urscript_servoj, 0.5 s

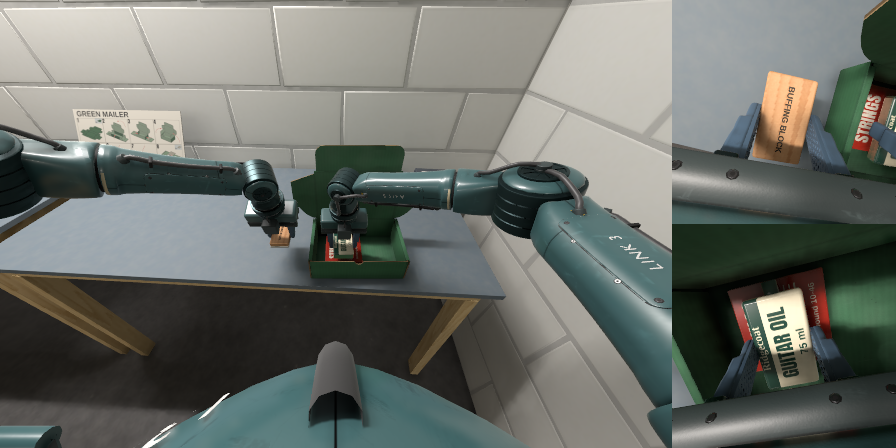R joints 87 10 -104 72 -96 71 -116, 545 -21 50, 16 -1 -99, 0 -100 1, 55. L joints 102 32 -117 96 79 -62 69, 540 144 95, 32 1 -95, 0 -100 -1, 48. Torso joints 376. Base. Head 0 42. Camera 113 0 511, 74 0 -67, 0 -100 0
servoj([1.5249, 0.1821, -1.8224, 1.2624, -1.6833, 1.2434, -2.0194]) # right
rq_move(128) # right
servoj([1.7729, 0.5568, -2.0337, 1.6834, 1.3857, -1.0736, 1.2009]) # left
rq_move(145) # left
set_torso([0.376])
set_base([0.000, 0.000, 0.0000])
set_head([-0.0012, 0.7348])

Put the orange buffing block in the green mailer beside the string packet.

servoj([1.4886, 0.1707, -1.8398, 1.2377, -1.7091, 1.2084, -2.0184]) # right
rq_move(137) # right
servoj([1.7725, 0.5566, -2.0335, 1.6818, 1.3865, -1.0732, 1.1995]) # left
rq_move(153) # left
